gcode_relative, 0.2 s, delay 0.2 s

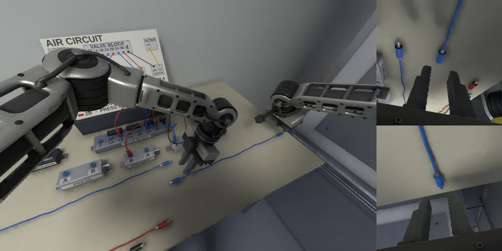R 522 -386 71, 20 -47 -86, 92 40 0, 24. L 341 11 73, -22 45 -86, -89 -45 0, 24. Base. Head 0 45. Camera 121 0 476, 71 0 -71, 0 -100 0

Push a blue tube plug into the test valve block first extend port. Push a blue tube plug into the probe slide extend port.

T1 G91 G1 X3.9 Y-7.8 Z-16.5 A-5.2 B-2.3 C0.5 S23.6
T2 G91 G1 X-5.5 Y10.1 Z-16.9 A5.2 B2.7 C0.0 S23.7
